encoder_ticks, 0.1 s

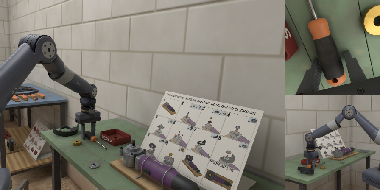R joints -49 56 61 -1 63 -63, 438 428 13, 1 -1 -100, -93 -38 -1, 41. Torso joints 453. Camera 348 -617 411, 32 93 -17, 95 -32 6
1492,2683,2748,2035,2760,1332,41,453

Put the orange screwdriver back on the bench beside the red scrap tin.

1495,2681,2751,2042,2756,1326,48,453
